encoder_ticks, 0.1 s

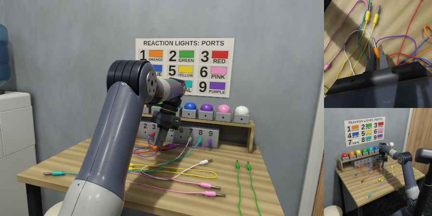R joints 4 41 51 10 105 -151, 545 4 883, -29 19 -94, 53 85 1, 12. Torso joints 285. Base. Camera -175 -219 1175, 94 28 -20, 29 -96 3
2094,2511,2633,2162,3246,329,12,285,0,0,2048

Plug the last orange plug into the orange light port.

2093,2509,2634,2167,3244,345,0,285,0,0,2048
